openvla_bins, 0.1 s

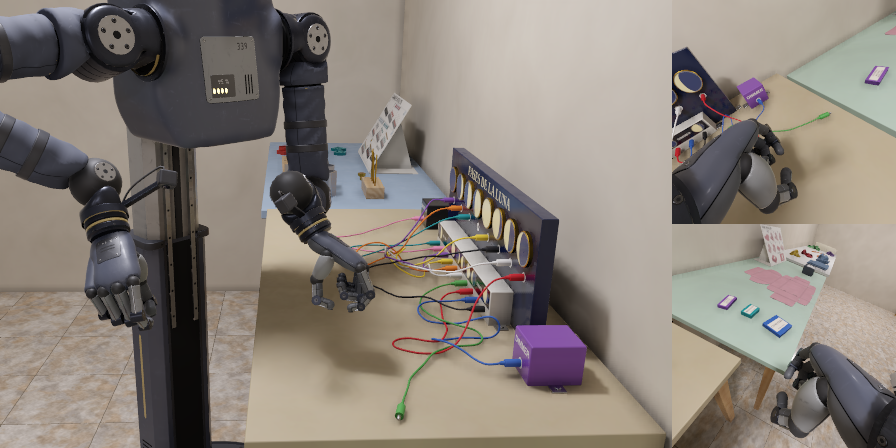R -258 140 946, 32 89 33, 14 30 -94, 10, tips 17 29 106, 17 65 108, 6 43 74, -10 40 66, -21 39 59. L 7 147 1110, -9 100 -4, -98 -8 18, 10, tips 17 -29 106, 17 -65 108, 7 -44 74, -10 -40 66, -22 -39 59. Base. Camera 558, 2 -96 -30

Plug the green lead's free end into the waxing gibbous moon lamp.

128 128 128 128 128 128 25 128 128 128 128 128 128 128 128 128 128 128 128 128 128 128 128 128 128 128 128 128 26 128 128 128 128 128 128 128 128 128 128 128 128 128 128 128 128 128 125
